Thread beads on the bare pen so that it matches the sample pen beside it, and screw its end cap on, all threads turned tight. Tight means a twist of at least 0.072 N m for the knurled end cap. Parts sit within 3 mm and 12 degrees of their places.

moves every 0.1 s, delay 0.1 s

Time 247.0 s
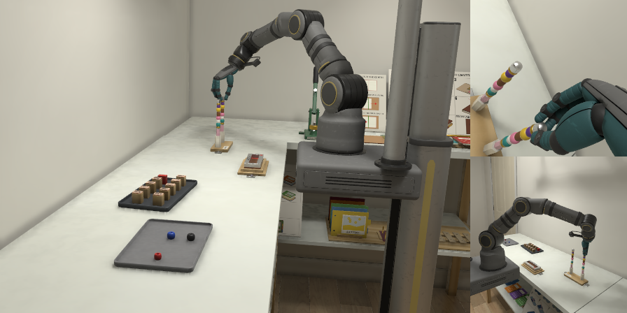C513 R490550687500600501408501461006t512529605i521549606m506548606e552489633

R502500498499523500500t501509497i499496498m500498498
R501500498500541500500t502515495i499494498m499497497
R500500498500556500500m499495497
R500500498500565500500t502513495i498493497m499493497
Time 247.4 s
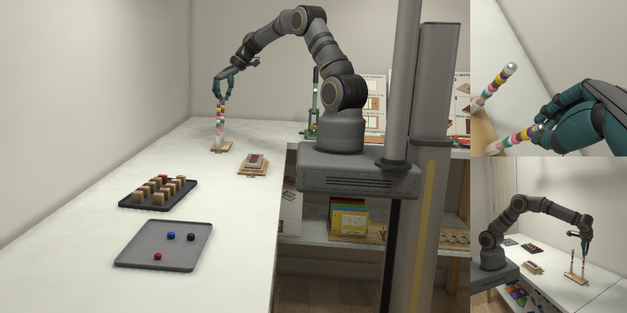C513 R491551687501600500401501489004t512531604i521548606m505549605e554482626

R500500498500568500500t502513495i498492497
R500500499501567500500
R499500500501565501500e481492457
R497500500501564501500
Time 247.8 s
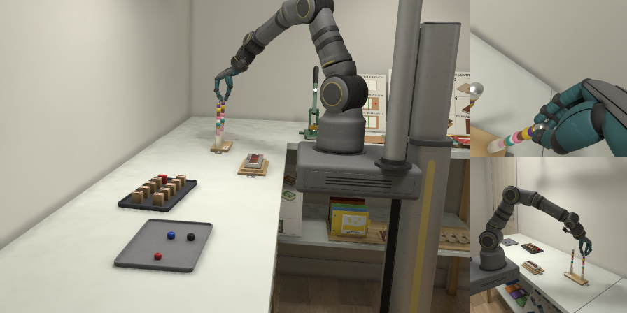C513 R491551686502600499418502558003t512531604i521548606m505548605e553475612

R496500501501564501500
R496499501502566500500
R497498502503568499500
R497497502503570499500
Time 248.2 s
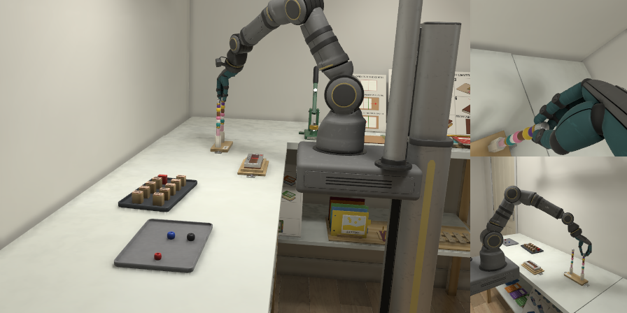C513 R490551686500600497475503597003t512531604i520547605m505547605e539480600

R497497502503570498500
R497498501502554499500
R498499500502533498500
R499500499501515499500
